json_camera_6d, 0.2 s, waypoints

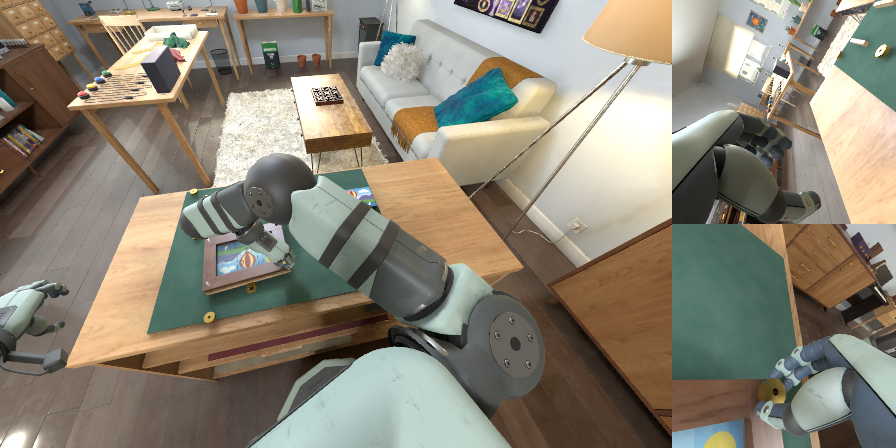R -144 99 605, 0 60 80, 90 35 -27, 18, tips 13 23 104, 20 55 106, 4 54 105, -9 36 47. L -533 163 431, -31 33 89, 27 93 -25, 47, tips 12 -10 104, 17 -69 105, 3 -69 105, -11 -69 102. Base. Head -34 52. Camera 600, 0 -61 -79
{"right": {"position": [-0.144, 0.099, 0.605], "rotation": [0.444, -0.715, 0.540, 0.896, 0.355, -0.267], "gripper": 0.018, "thumb": [0.013, 0.023, 0.104], "index": [0.020, 0.055, 0.106], "middle": [0.004, 0.054, 0.105], "ring": [-0.009, 0.036, 0.047]}, "left": {"position": [-0.533, 0.163, 0.431], "rotation": [0.910, -0.164, 0.381, 0.273, 0.929, -0.251], "gripper": 0.047, "thumb": [0.012, -0.010, 0.104], "index": [0.017, -0.069, 0.105], "middle": [0.003, -0.069, 0.105], "ring": [-0.011, -0.069, 0.102]}, "base": [0.000, 0.000, 0.000], "head": [-0.588, 0.911]}

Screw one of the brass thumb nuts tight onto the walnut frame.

{"right": {"position": [-0.145, 0.100, 0.606], "rotation": [0.775, -0.498, 0.390, 0.632, 0.616, -0.470], "gripper": 0.003, "thumb": [0.015, 0.034, 0.102], "index": [0.019, 0.047, 0.103], "middle": [0.004, 0.049, 0.103], "ring": [-0.009, 0.036, 0.047]}, "left": {"position": [-0.533, 0.163, 0.431], "rotation": [0.910, -0.163, 0.382, 0.272, 0.929, -0.252], "gripper": 0.047, "thumb": [0.012, -0.009, 0.105], "index": [0.018, -0.070, 0.105], "middle": [0.003, -0.069, 0.106], "ring": [-0.011, -0.069, 0.102]}, "base": [0.000, 0.000, 0.001], "head": [-0.588, 0.911]}
